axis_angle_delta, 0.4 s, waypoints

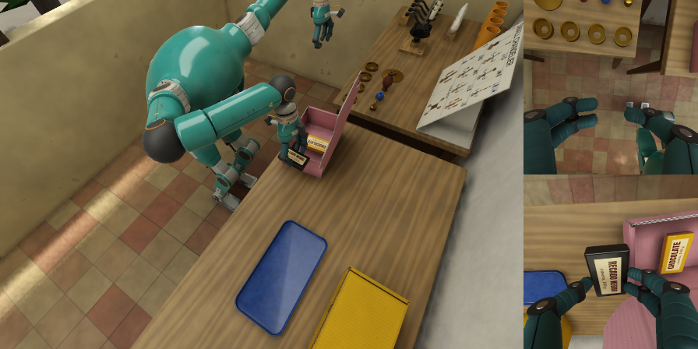R 517 -159 133, 22 -1 -98, 2 100 -1, 44, tips 0 -33 145, 12 30 146, -12 26 146. L 366 357 174, 17 0 -99, 1 -100 0, 32, tips 0 25 130, 12 -24 130, -12 -24 130. Base. Camera 715 -604 785, -32 43 -84, 85 52 -6

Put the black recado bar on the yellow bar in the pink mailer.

right position: 1.4 15.1 -0.7; rotation: 0.10 0.08 0.99 4.2; gripper: 2.9; thumb: 0.0 1.4 -0.3; index: 0.0 -1.1 -0.3; middle: 0.0 -0.6 -0.1
left position: 0.0 0.0 0.0; rotation: -0.97 -0.10 -0.21 0.1; thumb: 0.0 0.0 0.0; index: 0.0 0.0 0.0; middle: 0.0 0.0 0.0
base: 0.0 0.0 0.0
